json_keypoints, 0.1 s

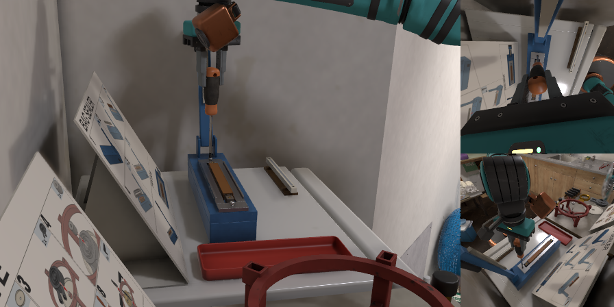R 649 -435 252, 0 -4 -100, -98 -17 1, 31. Camera 975 570 429, -33 -89 -31, -94 34 2
{"arm": {"points": [649.6, -430.5, 371.5, 674.5, -430.7, 251.4, 624.3, -439.6, 251.8]}}

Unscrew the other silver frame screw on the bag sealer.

{"arm": {"points": [647.9, -432.0, 387.4, 671.2, -432.3, 267.1, 622.6, -437.4, 267.7]}}
